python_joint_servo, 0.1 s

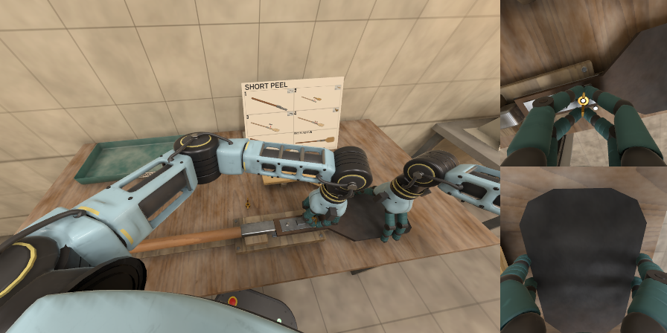R joints 105 58 -120 104 -86 71 18, 468 -279 861, 0 0 -100, -91 -42 0, 112, tips 19 -77 124, 19 77 125, -19 77 125, -19 -77 125. L joints 78 -1 -85 88 -102 94 6, 383 -99 890, 0 0 -100, 15 -99 0, 0, tips 19 7 130, 19 -7 130, -19 -8 130, -19 5 130. Torso joints 660. Base. Head 17 49. Camera 128 21 1357, 63 20 -75, 30 -96 0
right.servo_j([1.835, 1.011, -2.097, 1.813, -1.508, 1.242, 0.319])
right.gripper.move(0.112)
right.move_thumb(0.019, -0.077, 0.124)
right.move_index(0.019, 0.077, 0.125)
right.move_middle(-0.019, 0.077, 0.125)
right.move_ring(-0.019, -0.077, 0.125)
left.servo_j([1.361, -0.011, -1.482, 1.530, -1.786, 1.649, 0.103])
left.gripper.move(0.000)
left.move_thumb(0.019, 0.007, 0.130)
left.move_index(0.019, -0.007, 0.130)
left.move_middle(-0.019, -0.008, 0.130)
left.move_ring(-0.019, 0.005, 0.130)
torso.move(0.660)
base.move(0.000, 0.000, 0.000)
head.move(0.301, 0.852)

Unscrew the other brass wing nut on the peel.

right.servo_j([1.831, 1.010, -2.099, 1.811, -1.509, 1.238, 0.317])
right.move_thumb(0.019, -0.065, 0.129)
right.move_index(0.019, 0.057, 0.133)
right.move_middle(-0.019, 0.054, 0.133)
right.move_ring(-0.019, -0.051, 0.134)
left.servo_j([1.315, -0.022, -1.439, 1.523, -1.835, 1.690, 0.799])
left.move_thumb(0.019, -0.016, 0.116)
left.move_index(0.019, 0.027, 0.105)
left.move_middle(-0.019, 0.025, 0.106)
left.move_ring(-0.019, -0.027, 0.106)
